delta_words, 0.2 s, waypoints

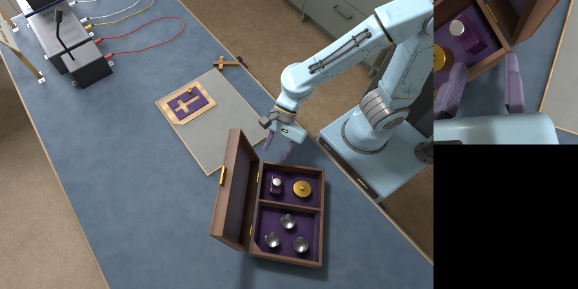R 88 782 377, -39 68 -62, -85 0 53, 46. Camera 890, -7 89 45, 100 7 0

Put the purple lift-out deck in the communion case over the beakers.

R left 27 down 1 away 45 tipaway 0
